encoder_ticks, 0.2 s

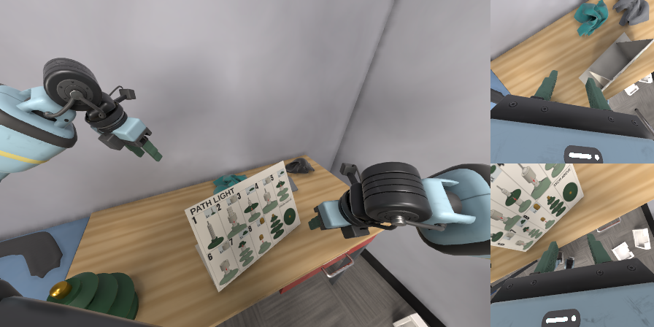R joints 94 47 -78 133 -109 90 68, 390 -152 1084, 37 11 -92, 29 -96 0, 56. L joints 87 63 -47 112 -97 102 33, 456 341 1205, 38 -8 -92, -19 -98 0, 55. Torso joints 510. Base. Head 9 35. Camera 112 12 1451, 80 12 -58, 15 -99 0
3113,2581,1157,3562,802,3068,2820,56,3038,2762,1508,3326,944,3214,2422,55,510,0,0,2048,2146,2452

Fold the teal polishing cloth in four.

3113,2581,1157,3564,802,3069,2822,56,3038,2763,1509,3328,945,3214,2423,55,510,22,-18,2050,2145,2451
